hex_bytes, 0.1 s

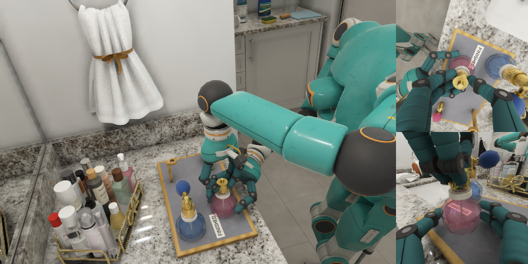R 9 592 562, -58 16 -80, -81 0 58, 66, tips 0 -43 145, 12 40 146, -12 40 146. L 7 522 554, 0 100 0, -84 0 -54, 20, tips 0 18 145, 12 -18 146, -12 -20 147. Base. Camera 633, -5 55 83, 100 10 0

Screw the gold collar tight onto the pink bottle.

8008008008008008009798008008008008008008008008007F88028008027FDA9DF5C800800800800800800800800800800800800
